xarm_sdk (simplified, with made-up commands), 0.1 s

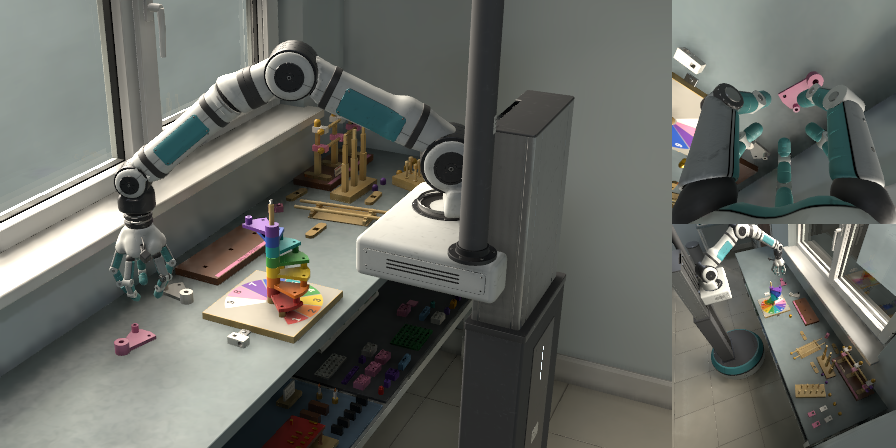R 652 250 875, -1 0 -100, 98 -18 -1, 59, tips 0 -38 147, 36 -11 146, 22 31 147, -22 31 146, -36 -11 146. Base. Camera -567 1715 1865, 42 -81 -41, -89 -46 0
arm.set_servo_cartesian([652.0, 250.1, 874.7, -179.3, 0.3, 79.6])
arm.set_gripper_position(319)
arm.move_thumb(0.0, -37.8, 146.7)
arm.move_index(36.0, -11.4, 146.4)
arm.move_middle(22.0, 30.6, 146.8)
arm.move_ring(-21.8, 30.7, 146.4)
arm.move_little(-35.6, -11.5, 146.4)
base.move(0.0, 0.0, 0.0)

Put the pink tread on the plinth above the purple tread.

arm.set_servo_cartesian([668.7, 278.4, 837.7, -179.7, 0.1, 76.1])
arm.set_gripper_position(318)
arm.move_thumb(0.0, -37.9, 146.6)
arm.move_index(36.1, -11.4, 146.4)
arm.move_middle(21.6, 30.1, 146.7)
arm.move_ring(-22.1, 30.9, 146.5)
arm.move_little(-36.1, -11.6, 146.5)
base.move(0.0, -0.2, 0.0)
